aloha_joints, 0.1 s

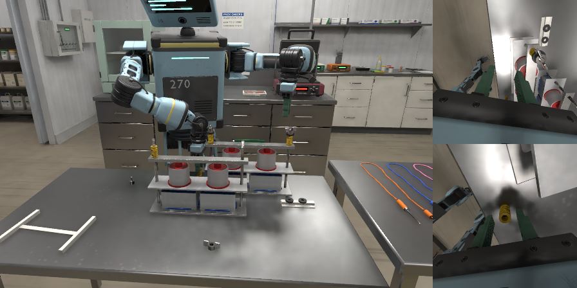R joints 88 8 -117 101 72 -65 31, 320 -1 47, 0 0 -100, 93 -37 0, 42. L joints 97 62 -81 106 91 -98 -78, 431 340 307, 0 0 -100, 84 -54 0, 38. Torso joints 512. Base. Camera 1458 -149 587, -92 18 -35, 20 98 0
[1.697, 1.078, -1.409, 1.853, 1.595, -1.709, -1.363, 0.35, 1.529, 0.148, -2.043, 1.754, 1.261, -1.132, 0.535, 0.38, 0.512, 0.000, 0.000, 0.000]

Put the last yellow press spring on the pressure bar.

[1.700, 1.079, -1.407, 1.855, 1.596, -1.710, -1.362, 0.35, 1.509, 0.140, -2.056, 1.730, 1.242, -1.117, 0.533, 0.38, 0.511, 0.000, 0.000, 0.000]
